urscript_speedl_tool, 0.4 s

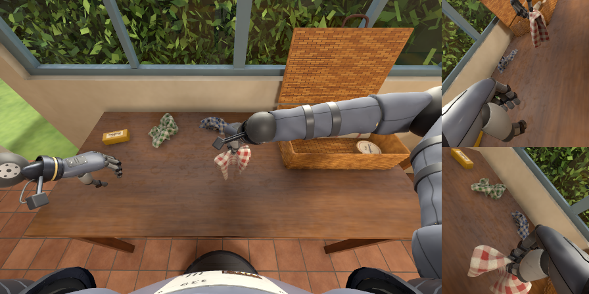R 38 471 361, 0 100 0, -41 0 91, 2, tips 15 33 126, 20 49 125, 4 50 125, -12 48 122, -27 49 109. L -355 490 252, 5 100 6, -71 8 -70, 30, tips 15 -25 124, 21 -70 125, 4 -70 125, -13 -70 122, -28 -72 109. Base. Head 0 52. Camera 693, 0 79 62, 100 0 0

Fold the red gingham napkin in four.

speedl(in_tool([0.000, 0.000, 0.000, 0.00, 0.00, 0.00]), a=5) # right
rq_move(255) # right
set_thumb([0.000, 0.000, 0.000]) # right
set_index([0.000, 0.000, 0.000]) # right
set_middle([0.000, 0.000, 0.000]) # right
set_ring([0.000, 0.000, 0.000]) # right
set_little([0.000, 0.000, 0.000]) # right
speedl(in_tool([0.000, 0.000, 0.000, 0.00, 0.00, 0.00]), a=5) # left
rq_move(175) # left
set_thumb([0.000, 0.000, 0.000]) # left
set_index([0.000, 0.000, 0.000]) # left
set_middle([0.000, 0.000, 0.000]) # left
set_ring([0.000, 0.000, 0.000]) # left
set_little([0.000, 0.000, 0.000]) # left
set_base([0.000, 0.000, 0.000])
set_head([0.00, 0.00])
